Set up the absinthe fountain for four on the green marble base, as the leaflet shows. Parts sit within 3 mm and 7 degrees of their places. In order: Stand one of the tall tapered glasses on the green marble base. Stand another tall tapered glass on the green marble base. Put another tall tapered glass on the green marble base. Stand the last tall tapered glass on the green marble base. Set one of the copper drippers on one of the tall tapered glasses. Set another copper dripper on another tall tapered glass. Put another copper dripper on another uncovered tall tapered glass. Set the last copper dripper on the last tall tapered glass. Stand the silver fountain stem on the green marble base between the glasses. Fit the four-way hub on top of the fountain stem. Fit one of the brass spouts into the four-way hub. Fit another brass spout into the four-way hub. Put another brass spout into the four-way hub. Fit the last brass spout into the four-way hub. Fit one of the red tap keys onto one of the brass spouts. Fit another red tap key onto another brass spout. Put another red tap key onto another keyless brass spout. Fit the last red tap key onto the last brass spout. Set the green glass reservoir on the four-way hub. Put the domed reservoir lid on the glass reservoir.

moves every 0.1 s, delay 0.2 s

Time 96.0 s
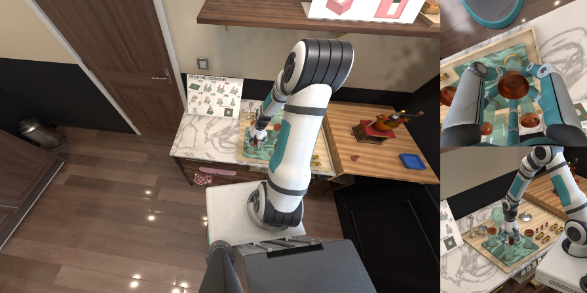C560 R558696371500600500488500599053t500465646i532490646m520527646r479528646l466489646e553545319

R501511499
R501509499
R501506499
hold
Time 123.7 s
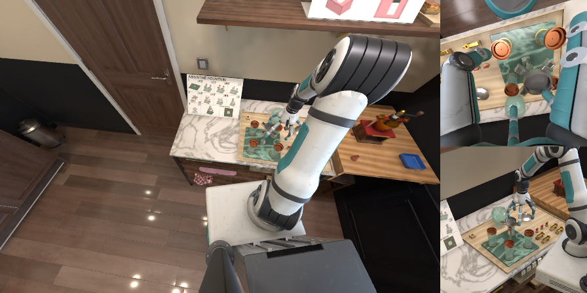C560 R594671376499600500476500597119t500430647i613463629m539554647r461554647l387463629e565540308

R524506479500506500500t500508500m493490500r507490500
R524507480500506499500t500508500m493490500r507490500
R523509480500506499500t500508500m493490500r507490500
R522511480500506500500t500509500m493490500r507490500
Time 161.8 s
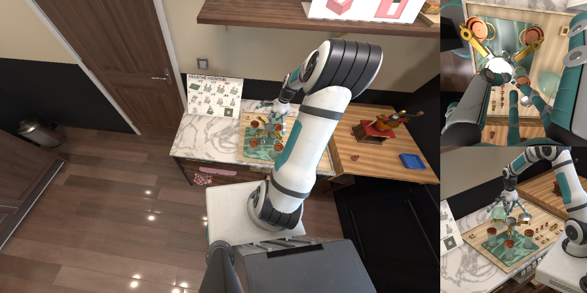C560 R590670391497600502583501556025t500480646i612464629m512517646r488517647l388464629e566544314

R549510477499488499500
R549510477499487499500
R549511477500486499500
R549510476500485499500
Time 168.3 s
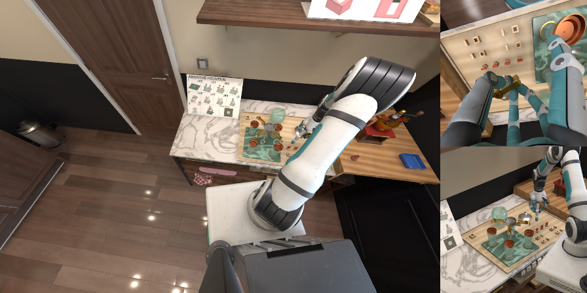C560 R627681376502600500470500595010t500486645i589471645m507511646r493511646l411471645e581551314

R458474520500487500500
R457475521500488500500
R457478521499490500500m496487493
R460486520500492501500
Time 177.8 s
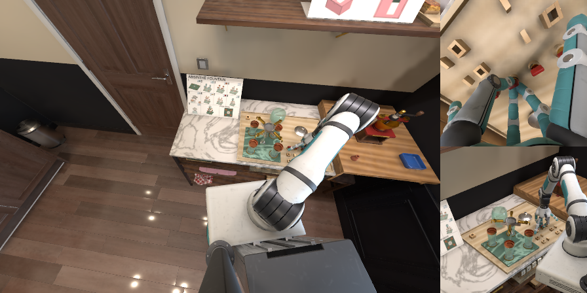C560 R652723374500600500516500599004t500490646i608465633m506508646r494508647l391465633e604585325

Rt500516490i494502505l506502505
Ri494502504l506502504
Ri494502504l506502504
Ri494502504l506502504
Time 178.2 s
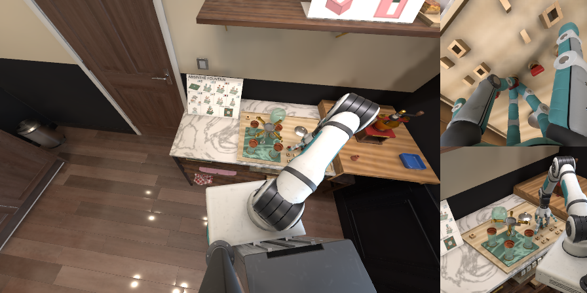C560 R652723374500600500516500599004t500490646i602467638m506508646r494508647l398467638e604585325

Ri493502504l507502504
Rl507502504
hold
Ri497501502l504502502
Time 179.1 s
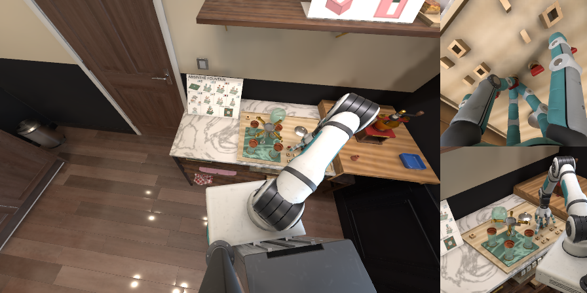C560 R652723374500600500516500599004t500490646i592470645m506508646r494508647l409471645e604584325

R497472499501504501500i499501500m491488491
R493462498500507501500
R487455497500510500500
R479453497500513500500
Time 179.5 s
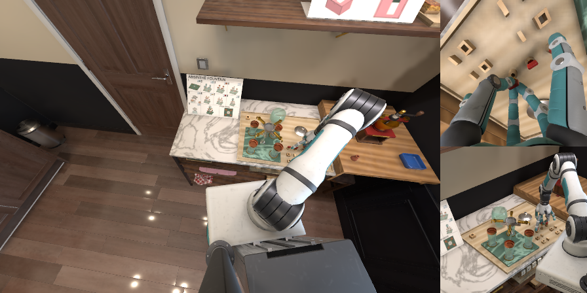C560 R651713374500600501520499598004t500490646i590471645m506508646r494508647l411471645e601575322

R472456496500514501500
R467460495501515501500
R464464494501516501500
R460467494500517501500
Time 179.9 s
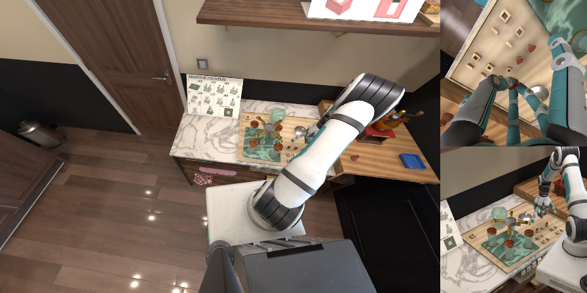C560 R641694373500600501539499592004t500490646i590471645m506508646r494508647l411471645e591559316

R457470494500517501500
R456472494500517501500
R456473493501516502500
R455474493501515502500
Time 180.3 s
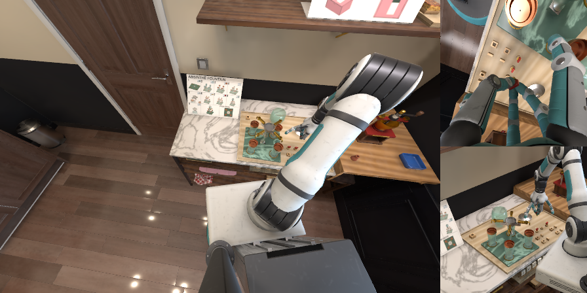C560 R624680371500600502561498579004t500490646i590471645m506508646r494508647l411471645e578546309

R456476493500514501500
R460479494500512501500
R465484495500509501500
R474494496500506501500t500516489i499500500m491489492
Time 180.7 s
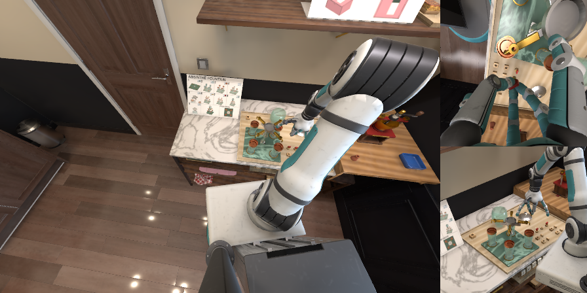C560 R605669368499600503577498564004t500490646i590471645m506508646r494508647l411471645e566537301

R483502497500504501500
R492508498
R498509499
R500506499
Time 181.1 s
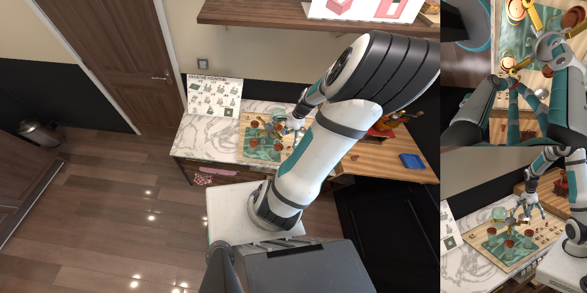C560 R595668367499600504582499557004t500490646i589471645m506508646r494508647l411471645e563535299

hold
hold
hold
hold
R501499499
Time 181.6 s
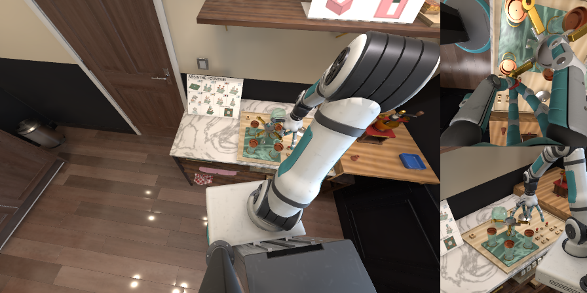C560 R594670367498600504582499557004t500491646i589471645m506508647r494508647l411471645e563536300

R502500499
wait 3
R500500498
R500502498501500500500
R500503499
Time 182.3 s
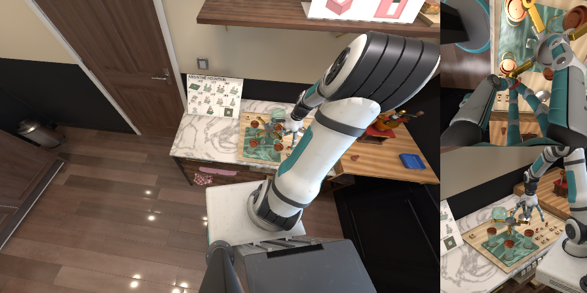C560 R595670367498600504582499557004t500491646i589471645m506508647r494508647l411471645e564536300

R499504499501499500500
R499505499
R500505499
R501504499
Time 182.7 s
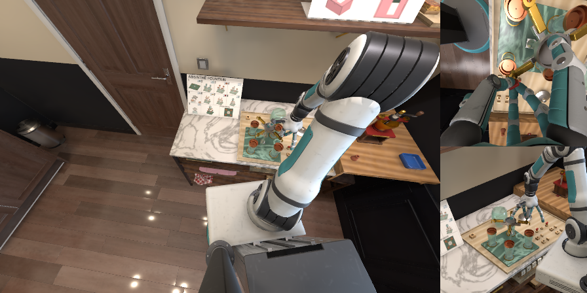C560 R595672367498600505582498558004t500491646i589471645m506508647r494508647l411471645e564537301

R500504499
R500504500
hold
R501501500
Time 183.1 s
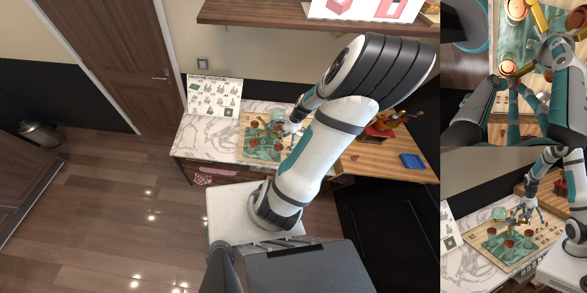C560 R595675367498600505582498558004t500491646i589471645m506508647r494508647l411471645e565537303

hold
R501501499
R500501499
hold
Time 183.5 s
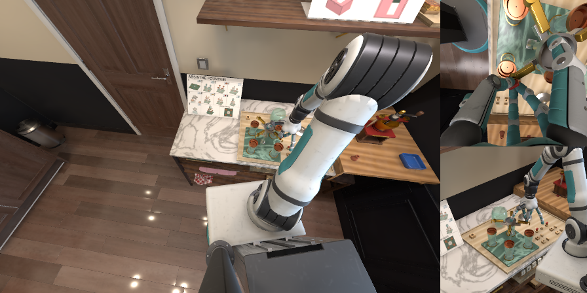C560 R595675368498600505582498558004t500491646i589471645m506508647r494508647l411471645e565538303

hold
hold
Rt500508495m495494496r505493495
Rt500499500m500499500r500499500
Rm500501500r500501500
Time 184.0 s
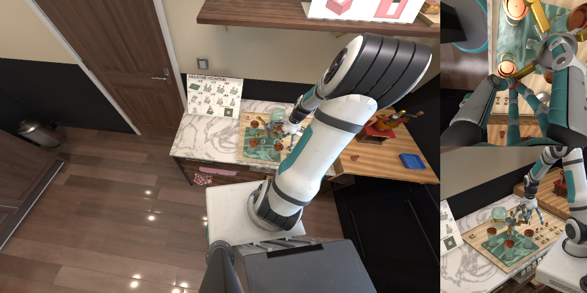C560 R595676368498600505582498558004t500491646i589471645m506508647r494508647l411471645e565538303

Rm501501500r500501500
Rt500500499r500501499
Ri502499499m501501499r499501499l498500499
Rt500495499i504499498m503504499r497504499l496499498
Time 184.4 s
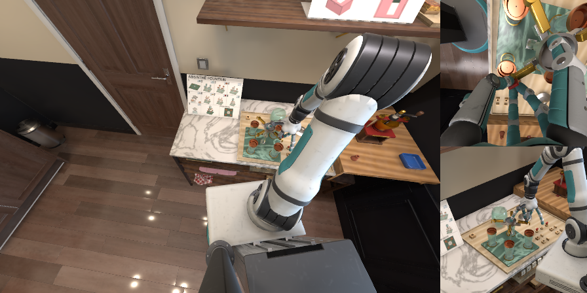C560 R595676368498600505582498558008t500488646i589471645m507510647r493509647l411471645e565538303

Rt500493500i514496493r497505500l487496492
Rt500494501i514495492l487496492
Rt500498501i516494489l487496492
Ri512496491l489496492
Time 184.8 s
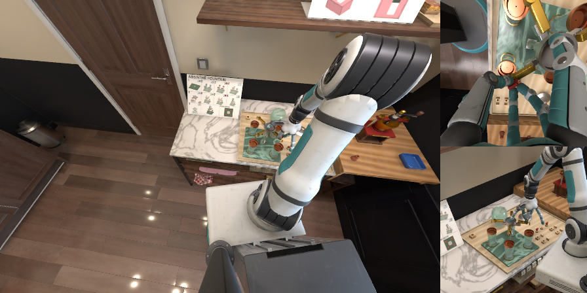C560 R595676368498600505582498558016t500483646i597469641m510513646r491513646l404469642e565538303

Ri509497493l490497492
Ri505499496
Ri502499498
Ri501500499l498499498
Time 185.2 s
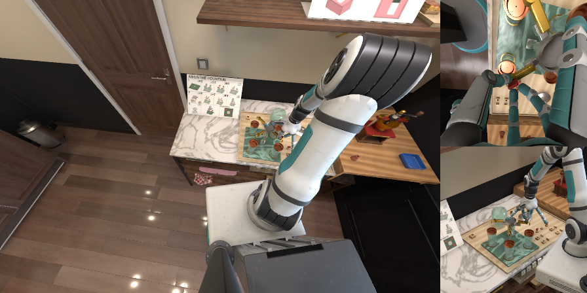C560 R595676368498600505582498558019t500482646i611464631m510514646r490514647l391464632e565538303

R500496499
R500489499
R502482499i502499498l499500499
R506478499500499499500
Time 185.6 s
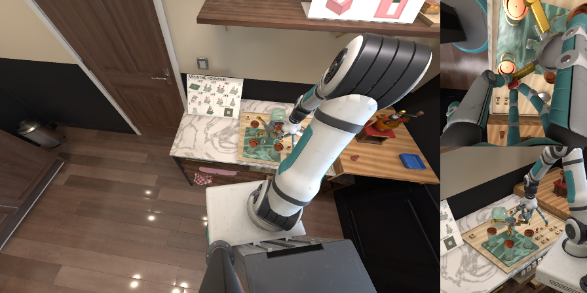C560 R595675368498600505582498558019t500482646i611464631m510514646r490514647l388463630e564537302

R515485500500497499500
R527498501500494500500i501500499
R537511502499491500500
R543520502499489499500
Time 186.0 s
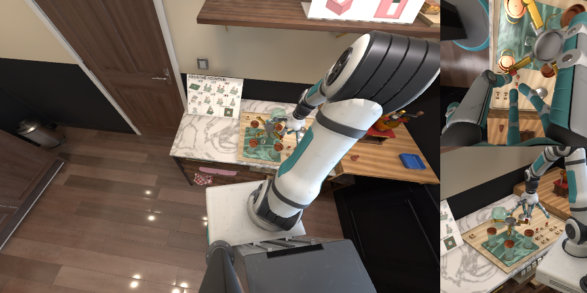C560 R600668368499600505580497560019t500482646i613463629m510514646r490514647l387463629e566537300

R544526503499487499500
R544528502500486499500i502499498
R543528502500485499500
R543528502499484499500
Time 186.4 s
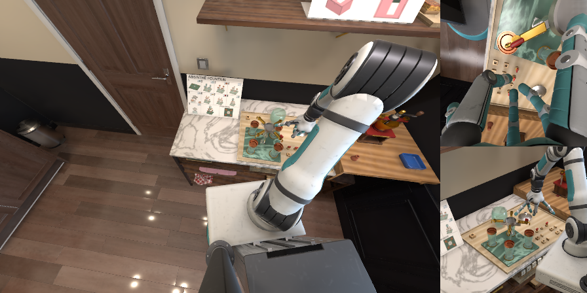C560 R615676369499600503570498572019t500482646i611464631m510514646r490514647l387464629e574543307

R543529502499484498500i501500499
R542529502500484498500
R542528502500485499500
R542528502499486499500
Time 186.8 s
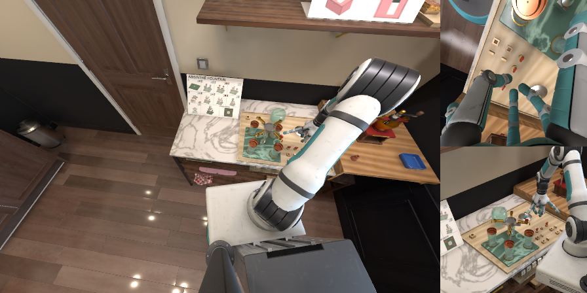C560 R637690370499600502548499588019t500482646i613463629m510514646r490514647l387464629e591558315

R541529501499487499500
R539530501500488499500
R533530501500490499500
R523528501500493499500
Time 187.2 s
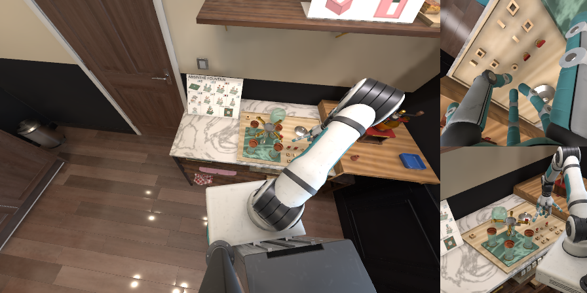C560 R655704371499600500529500596019t500482646i613463629m510514646r490514647l387464629e603574319

R513522501501496499500
R505515500501498499500
R500508499
hold
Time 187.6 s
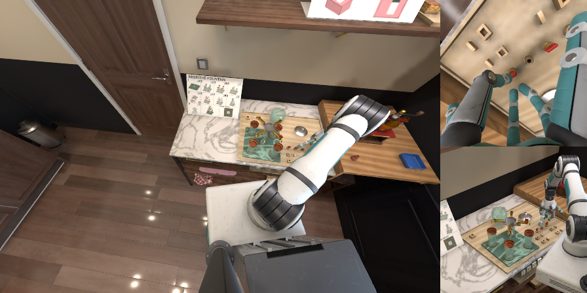C560 R664715372499600500520500598019t500482646i613463629m510514646r490514647l387464629e608585321

R499500499
hold
hold
hold
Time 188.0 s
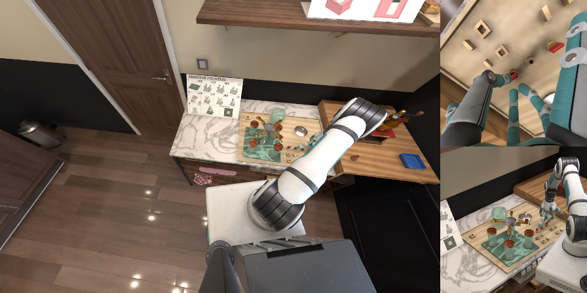C560 R664717372500600500519500598019t500482646i613463629m510514646r490514647l387464629e608586321

hold
R498498499
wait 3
R499502499500498500500
R498505499500497499500
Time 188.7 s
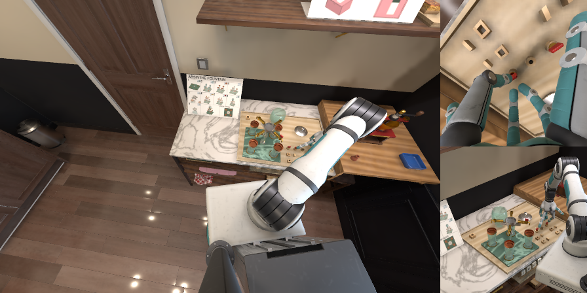C560 R664717372500600500519500598019t500482646i613463629m510514646r490514647l387464629e608586321

R498510499500498499500
R499512499500499500500
R500510499
R500507499
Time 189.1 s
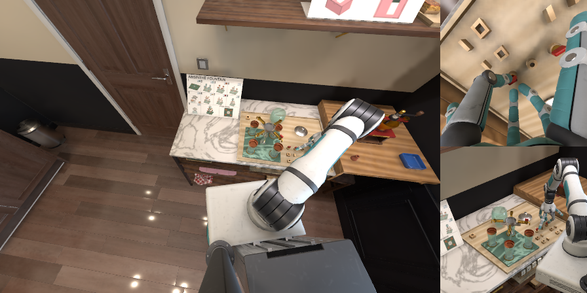C560 R664721372500600500516500599019t500482646i613463629m510514646r490514647l387464629e608589322

hold
hold
Rt500501500m499500500r501498499
Rt500505500m497497500r503495499
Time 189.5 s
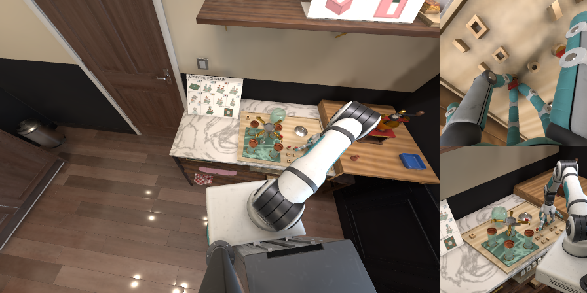C560 R664723372500600500516500599019t500482646i613463629m510514646r490514647l387464629e609591322

Rr503495500
Rt500505500m498497500
Rt500505500m497496500r503496500
Rt500505500r503496500
Rt500503500m497496500r504495499
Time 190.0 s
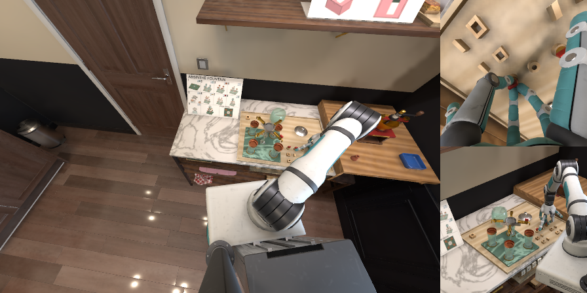C560 R664723372500600500516500599010t500488646i613463629m508511646r492510647l387464629e609591322

Rt500503498m498498498r502497498
Rt500509494i496501503m495493495r506492494l503501503
Rt500516489i494502505m492489491r509488490l506502505
R499499499t500517488i494502505m491488490r510487489
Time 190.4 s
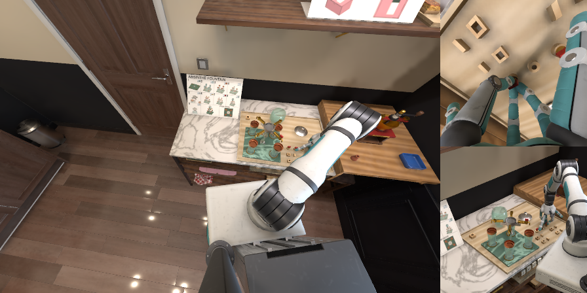C560 R664723372500600500516500599006t500489647i613463629m507509647r493509648l387464629e609591322

Rt500517489i494502505m491488491l506502505
Rt500516490i494502505r509487490l506502505
Ri494502505l506502505
Ri494502504l506502504
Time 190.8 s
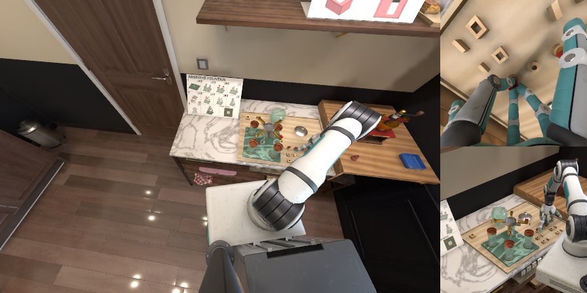C560 R664723372500600500516500599004t500491646i606466635m506509646r494508646l394466634e609591322

R499498499i494502504l506502504
R499493499i493502504l507502504
R499486499500501500500i493502504l507502504
R497477500500505500500i493502504l507502504
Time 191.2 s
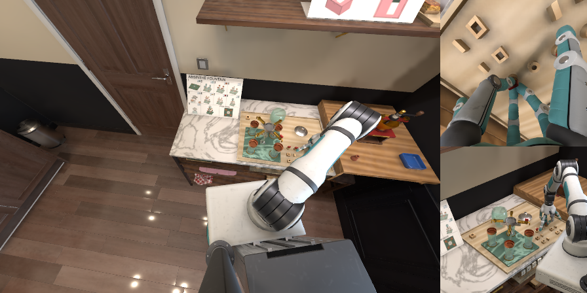C560 R664723372500600500516500599004t500491646i600468640m506509646r494508646l400468639e609590322

R493470501500511500500i494502503l507502503
R485463505500521500500
R477460509499529501500
R472463511499532501500
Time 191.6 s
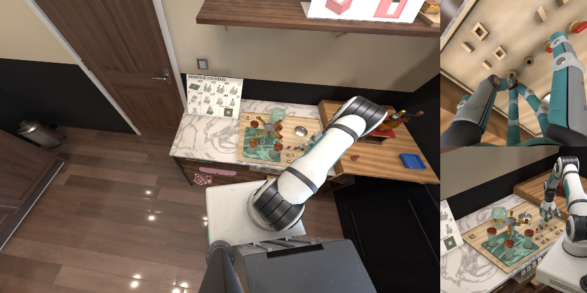C560 R662712373500600500528500596004t500491646i591470644m506509646r494508646l409470644e605580321

R470469512499533500500
R470473511499533501500
R471476511499533501500
R471478511499534501500
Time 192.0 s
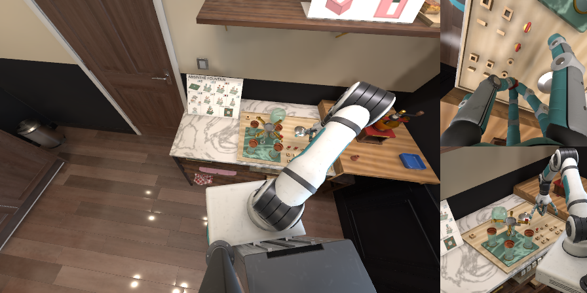C560 R650698378499600499570501572004t500491646i590471645m506509646r494508646l411471644e596569321

R471479511499534500500
R471479511499533500500
R472479511499533500500
R471479511499534501500
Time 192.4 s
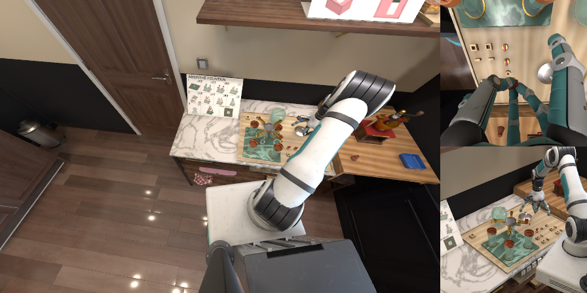C560 R638689383498600498596502529004t500491646i590471645m506509646r494508646l411471644e589562321

R471479511499534501500
R471479511499533500500
R469478512498533500500
R467477513498534500500
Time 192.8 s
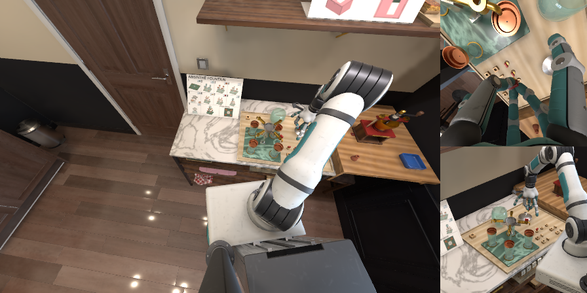C560 R627681388497600498599503485004t500491646i590471645m506509646r494508646l411471644e583558321

R465477514498533500500
R465478514499530500500
R466481513499526500500
R473490510499519500500
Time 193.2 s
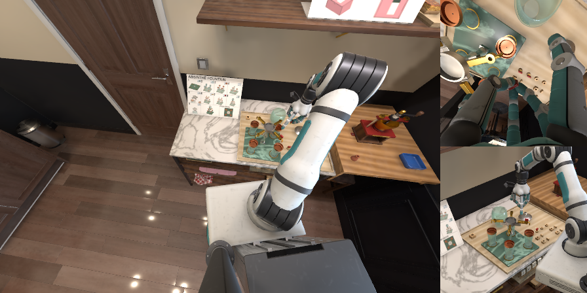C560 R611670395496600497576501435004t500491646i590471645m506509646r494508646l411471644e574552321

R482500507499512500500
R491507503
R498509500
R500506499
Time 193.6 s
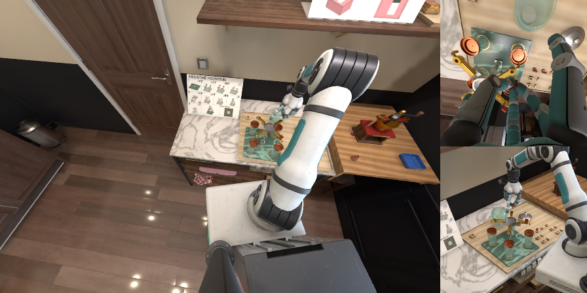C560 R601668400496600496558500418004t500491646i590471645m506509646r494508646l411471644e570552322

hold
hold
hold
hold
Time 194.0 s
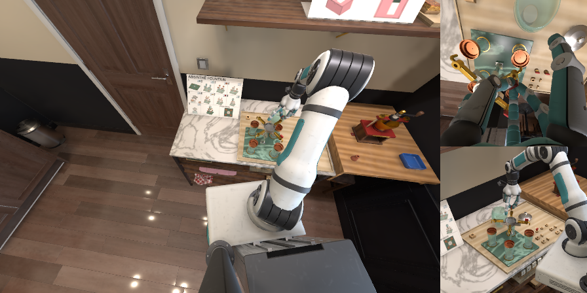C560 R601670400495600497558500418004t500491646i590471645m506509646r494508646l411471644e570553323

hold
R501499498500501500500
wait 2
R500499499
hold
R500500499
R500501499
R500503499500499501500
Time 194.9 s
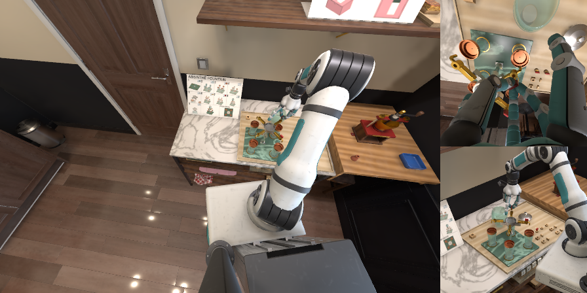C560 R601670400495600496557500418004t500491646i590471645m506509646r494508646l411471644e570553323

R500504499
R500505499
R500504499
R499504499
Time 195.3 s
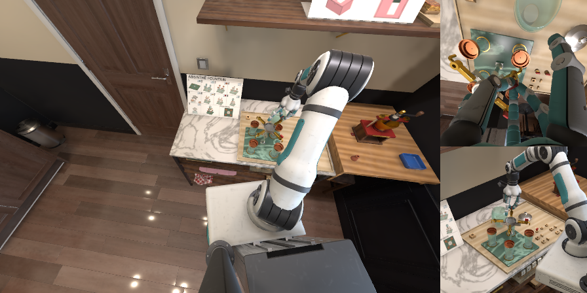C560 R601672400494600496558500418004t500491646i590471645m506509646r494508646l411471644e571554324

R499504499
R499504499
R499503499
R499502499
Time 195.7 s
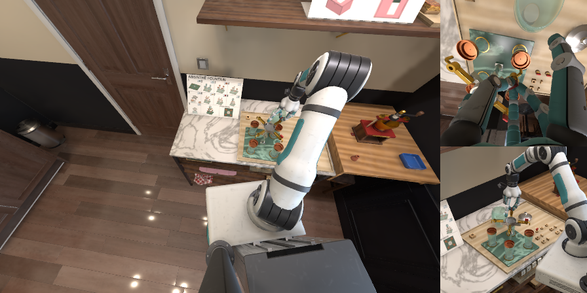C560 R601674400494600496558500418004t500491646i590471645m506509646r494508646l411471644e571555324

R499501499
hold
R499500499
R500501499
